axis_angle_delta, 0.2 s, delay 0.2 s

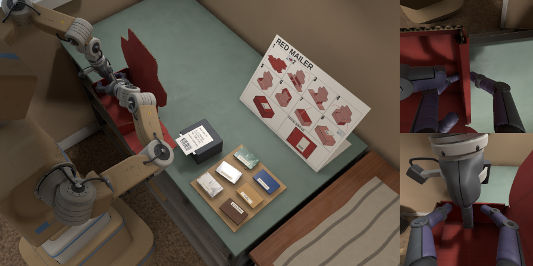R 444 167 855, 18 86 -47, 98 -21 0, 56, tips 0 -36 146, 0 36 147. L 462 192 795, 15 -4 -99, 22 97 -1, 13, tips 0 11 143, 0 -19 145. Base. Camera -7 -754 1985, 39 37 -84, 69 -73 0

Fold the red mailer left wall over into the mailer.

right position: 0.0 0.0 0.0; gripper: 5.6; thumb: 0.0 0.0 0.0; index: 0.0 0.0 0.0
left position: 0.0 0.2 0.0; rotation: 0.70 -0.09 0.71 0.1; gripper: 0.0; thumb: 0.0 -2.4 -1.4; index: 0.0 3.9 -2.3
base: 0.0 0.0 0.0
